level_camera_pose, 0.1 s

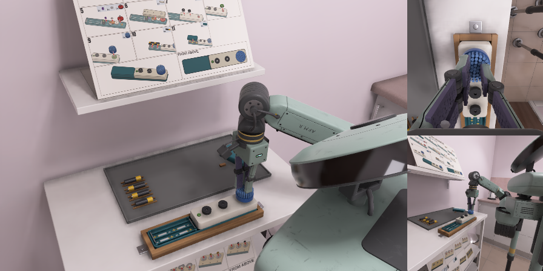R 119 650 755, 0 100 0, 46 0 -89, 14. Base. Camera 1611, 1 55 83, 100 -1 0
R530663439500600500546500411014 B500500500

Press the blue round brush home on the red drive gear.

R530662439500600500546500411019
